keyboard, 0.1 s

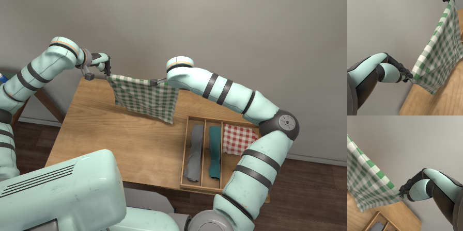R 29 656 483, 0 100 0, 5 0 100, 0, tips 9 39 103, 18 37 104, 3 43 107. L -221 658 517, 5 100 -2, -54 1 -84, 0, tips 10 -46 102, 18 -41 105, 1 -43 106. Base. Camera 985, 3 88 47, 100 -3 0

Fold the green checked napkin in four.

-
